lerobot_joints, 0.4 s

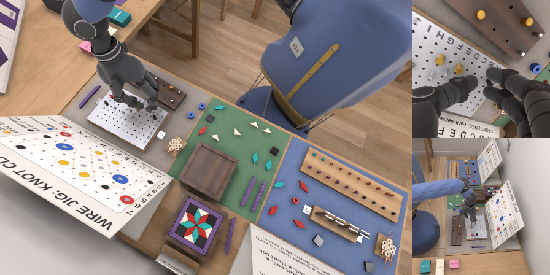R joints 134 29 -120 100 -64 46 12, 738 -85 73, -11 23 -97, -87 45 20, 8, tips 0 -16 176, 15 16 179, -15 14 178. Torso joints 325. Base. Camera 757 255 634, -22 -26 -94, -86 50 6
{"j1.pos": 133.6, "j2.pos": 28.9, "j3.pos": -120.5, "j4.pos": 100.1, "j5.pos": -63.7, "j6.pos": 45.6, "j7.pos": 11.7, "grip.pos": 5, "thumb_x.pos": 0.0, "thumb_y.pos": -16.0, "thumb_z.pos": 176.5, "index_x.pos": 15.2, "index_y.pos": 15.6, "index_z.pos": 178.5, "middle_x.pos": -15.2, "middle_y.pos": 13.9, "middle_z.pos": 178.0, "t1.pos": 324.7, "forward.pos": 0.0, "left.pos": 0.0, "turn_left.pos": 0.0}

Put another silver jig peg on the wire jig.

{"j1.pos": 136.0, "j2.pos": 35.0, "j3.pos": -116.4, "j4.pos": 113.6, "j5.pos": -62.7, "j6.pos": 43.2, "j7.pos": 20.9, "grip.pos": 6, "thumb_x.pos": 0.0, "thumb_y.pos": -15.8, "thumb_z.pos": 176.4, "index_x.pos": 15.2, "index_y.pos": 15.7, "index_z.pos": 178.7, "middle_x.pos": -15.2, "middle_y.pos": 14.9, "middle_z.pos": 178.0, "t1.pos": 323.3, "forward.pos": 0.1, "left.pos": 0.0, "turn_left.pos": 0.0}
